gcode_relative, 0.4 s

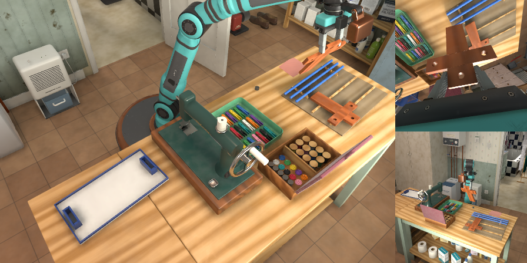R 753 75 361, 22 -1 -98, 47 88 9, 59. Camera 878 -945 996, -35 53 -77, 83 55 0

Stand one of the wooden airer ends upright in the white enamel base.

G91 G1 X-56.3 Y-108.8 Z39.9 A-0.3 B-1.2 C-4.8 S49.9
